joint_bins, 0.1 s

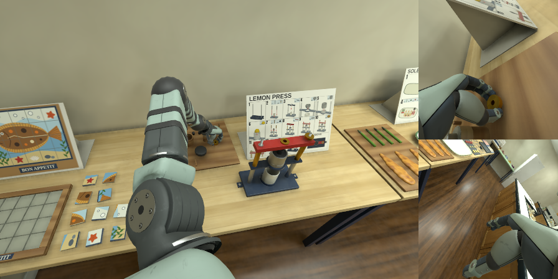R joints 167 21 31 129 52 -9 19, 444 -220 1182, 0 0 -100, 91 -42 0, 81, tips 13 -8 103, 20 86 105, 5 88 106, -9 34 55. L joints 128 68 -25 76 -20 -5 -52, 379 631 875, -1 1 -100, -97 -26 0, 23, tips 13 -20 104, 20 -56 105, 6 -56 105, -9 -34 50. Torso joints 819. Base. Head 65 46. Camera 87 75 1553, 29 63 -73, 91 -42 0

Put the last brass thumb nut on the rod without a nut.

128 128 128 128 128 128 128 255 128 128 128 128 128 128 128 128 128 128 128 128 128 128 128 128 128 128 128 26 128 128 128 128 128 128 128 128 128 128 128 128 128 128 128 128 128 128
